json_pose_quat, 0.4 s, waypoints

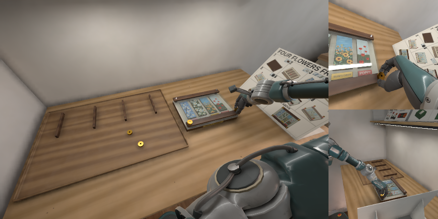R 247 -645 67, 0 1 -100, 51 -86 -1, 17, tips 16 31 124, 24 64 125, 7 62 124, -10 42 56, -22 42 51. Base. Head -38 46. Camera 113 -55 557, 55 -42 -72, -61 -79 0
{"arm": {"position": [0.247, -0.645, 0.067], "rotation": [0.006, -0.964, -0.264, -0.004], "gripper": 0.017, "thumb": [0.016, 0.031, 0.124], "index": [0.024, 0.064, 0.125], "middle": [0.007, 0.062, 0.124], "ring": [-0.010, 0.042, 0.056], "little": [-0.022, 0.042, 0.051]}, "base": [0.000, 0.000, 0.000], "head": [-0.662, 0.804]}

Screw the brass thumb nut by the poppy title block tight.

{"arm": {"position": [0.247, -0.645, 0.065], "rotation": [0.007, -1.000, 0.013, -0.001], "gripper": 0.003, "thumb": [0.018, 0.044, 0.120], "index": [0.023, 0.057, 0.123], "middle": [0.006, 0.057, 0.122], "ring": [-0.011, 0.042, 0.056]}}
